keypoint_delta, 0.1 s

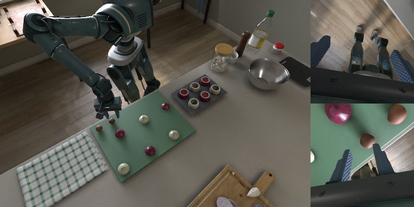R -206 767 493, 1 100 2, -100 1 -6, 39. L 251 518 1042, 0 100 0, -39 0 -92, 110. Base. Camera 1748, 0 81 59, 100 0 0

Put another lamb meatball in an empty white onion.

R490506496500500501500500499 L501500500 B500500500
